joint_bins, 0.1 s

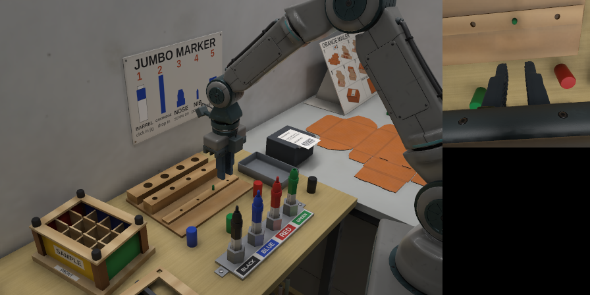R joints 24 34 12 102 -9 46 9, 554 -135 85, -1 0 -100, -30 -95 0, 19. Torso joints 512. Camera 204 667 652, 36 -79 -49, -91 -41 0

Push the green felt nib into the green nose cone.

127 137 127 120 127 127 128 44 128
